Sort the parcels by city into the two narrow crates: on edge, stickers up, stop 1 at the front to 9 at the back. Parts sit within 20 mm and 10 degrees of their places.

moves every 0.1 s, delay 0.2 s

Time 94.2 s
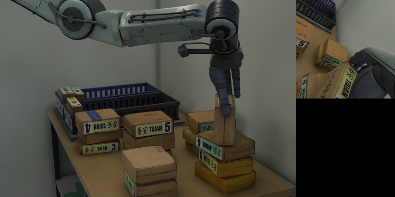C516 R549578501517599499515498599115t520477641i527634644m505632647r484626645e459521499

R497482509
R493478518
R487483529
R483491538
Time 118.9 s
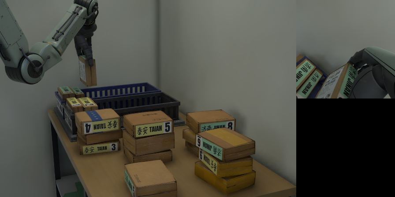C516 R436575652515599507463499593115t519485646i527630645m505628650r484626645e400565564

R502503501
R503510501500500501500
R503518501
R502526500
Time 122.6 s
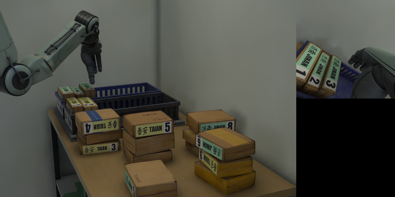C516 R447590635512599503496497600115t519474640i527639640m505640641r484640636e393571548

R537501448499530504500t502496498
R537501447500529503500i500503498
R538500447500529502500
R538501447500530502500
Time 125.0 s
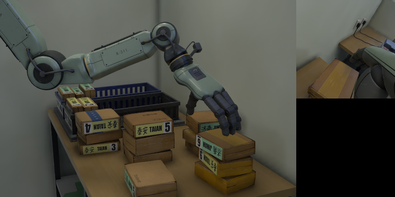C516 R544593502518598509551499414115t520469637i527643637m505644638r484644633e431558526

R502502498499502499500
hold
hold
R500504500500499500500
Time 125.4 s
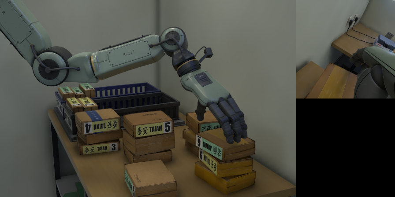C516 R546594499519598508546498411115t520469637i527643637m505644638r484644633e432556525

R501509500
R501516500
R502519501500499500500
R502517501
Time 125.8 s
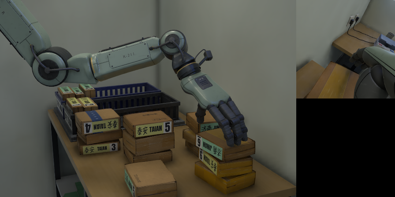C516 R546598499519598508547498412115t520469637i527643637m505644638r484644633e432557525

R501511500
R500505500
hold
hold
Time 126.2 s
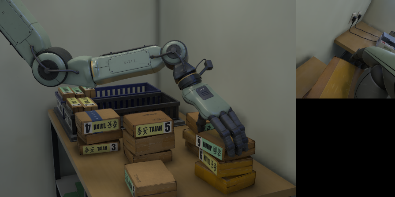C516 R547604499519598508547498412115t520469637i527643637m505644638r484644633e432557525

Rt500502500i500499501m500498501r500499501
Rt500505503i500495504m500495504r500495504
Rt500505503m500495504
Rt500505504i500495504m500495504r500495504
Rt500503502i500495504m500494504r500495504
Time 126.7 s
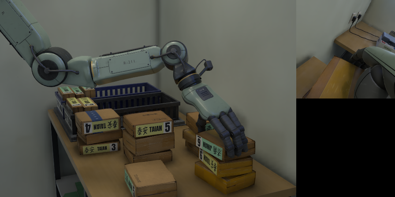C516 R547604500519598508547498412115t520473639i527639640m505640641r484640637e432557525

Rt500501500i500495503m500494503r500495503
Rt500500499i500498501m500494503r500494503
Rt500502501m500495503r500494503
Rt500503502m500498501r500496503
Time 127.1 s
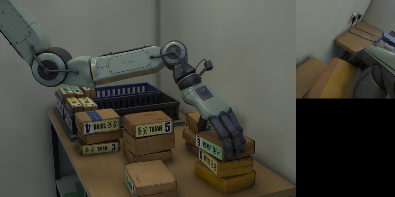C516 R547604499519598508547498412115t520476641i527635643m505633645r484634641e432557525

Rt500503502m500501499r500496503
Rt500504503r500495503
Rt500502502r500499500
Rt500504501i500496501m500498501r500497501
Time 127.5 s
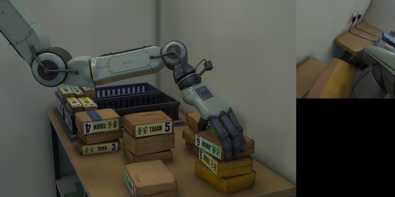C516 R547604499519598508547498412115t520479643i527635643m506633646r484630644e432557525

Rt500511502i500493502m500496501
Rt500515503i500491503m500494501
Rr500495501
hold
Rt498510502m500495501
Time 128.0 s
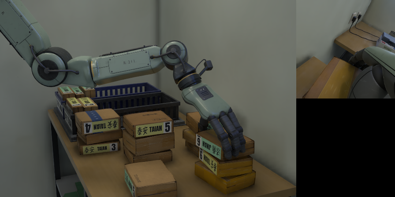C516 R546604500519598508548498412115t521484645i527632644m505631646r483630644e432557525

hold
R500499499
R500493499
R500485500500499500500
R497474500499496502500
R493467499497492505500t497508502i500493503r501495501
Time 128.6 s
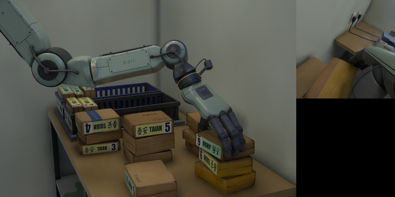C516 R547601499519598508548498412115t521485645i527632644m505631646r483630643e432557525

R487473496494484509500
R483484494491478513500
R481493490488476514500r501497501
R482498487487475513500
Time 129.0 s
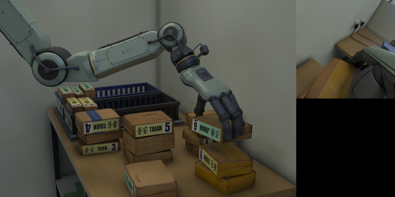C516 R541590497505600501567498426115t520484645i527632645m505631646r484630643e432557524

R485501485486474512500
R488500483484473510500
R491501482483474508500
R495502482483474507500
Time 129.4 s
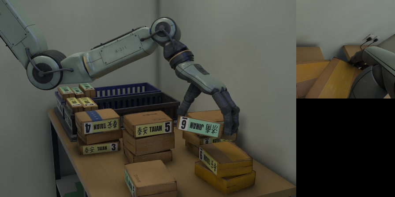C516 R534589491492598481589498453115t520484645i527632645m505631646r484630643e428559522

R500500483482474505500
R502501484482474503500
R506502488482474500500t497509501r500495501
R509502491481474498500
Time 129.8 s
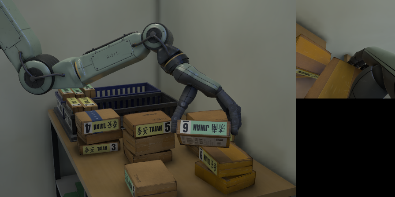C516 R533590482498588453600499493115t520484645i527632645m505631646r484630643e422562520

R512501495481474497500
R513502500482474496500
R513502504485477494500
R511503508487479493500
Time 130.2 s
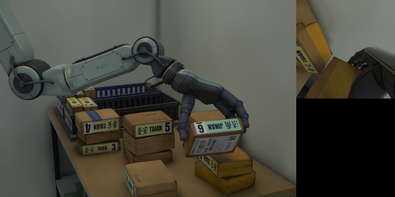C516 R540590478528569433593500538115t520485645i527632645m505631646r484630643e415566520

R510502511488480493500
R507502513490482493500
R506502513491484493500
R506502514492485493500
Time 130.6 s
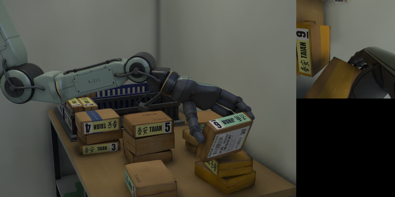C516 R546590483555552434577500564115t520485645i527632645m505631646r484630643e410568520

R504501516493485493500
R502502516494486493500
R501502516494487493500
R501501517494487493500t497507501i500493502m501494502
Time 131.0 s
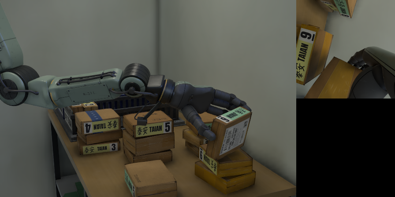C516 R548590490573538444561500579115t520485645i527632645m505631646r484630643e407569520

R499502519495486492500
R497502520495486492500
R497502516496489493500
R499502509498494496500
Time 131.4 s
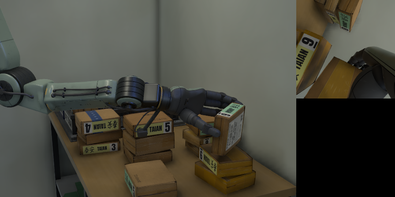C516 R548591497586527456546500589115t520485645i527632644m506631647r484630643e404570520

R500502503
R500501501500499499500
hold
hold
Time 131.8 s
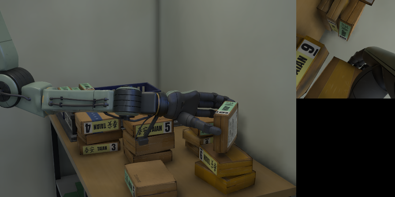C516 R548591501590521462538500592115t520485645i527632644m506631647r484630643e404570520

hold
R500501500499500501500
R500503499
R500506499500500501500
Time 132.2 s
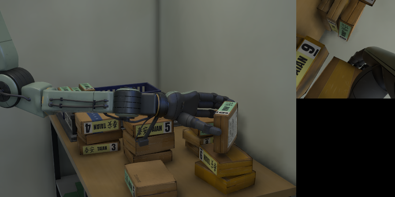C516 R548592501590521463538501592115t520485645i527632644m506631647r484630643e404570520

R499508498499501502500
R499506499t496506501r500494502
R500504500t497504501i500495502m500496501r500496502
Rt499502500i500499500m500499500r500499500
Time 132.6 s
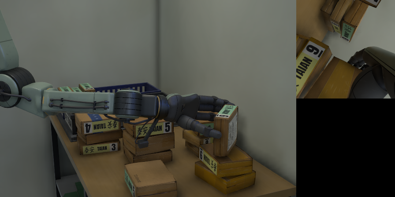C516 R548594501590522462539502592115t520484645i527632644m506631647r484630643e404570520

Rt500501500i500501500m500501500r500500499
R500499500500500501500t500500499i500501499m500501499r500501499
R500498500m500501499r500501499
R500497501t499499499i500500499r500501499
